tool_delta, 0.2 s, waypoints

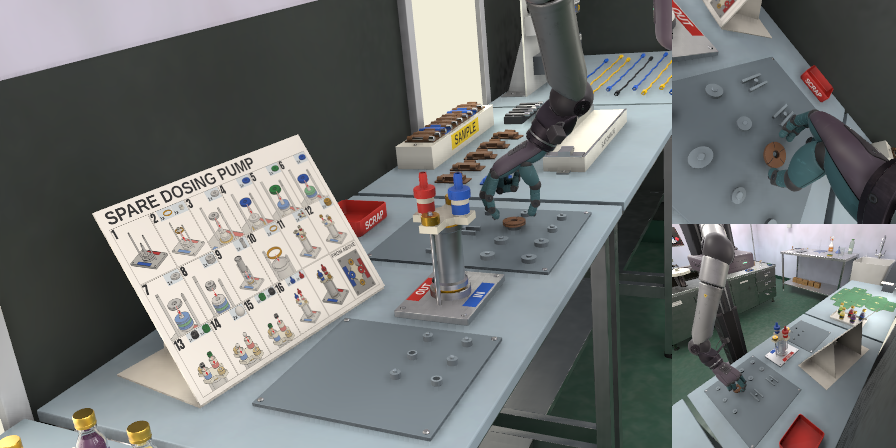R 270 527 1486, 1 100 3, -97 0 25, 52, tips 15 14 124, 23 80 125, 6 82 125, -10 40 66, -21 39 59. Base. Camera 1369, -4 32 95, 99 13 0

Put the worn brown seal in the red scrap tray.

R500500509500500500497t500500500i500500500m500499500r500500500l501500500 B500500500
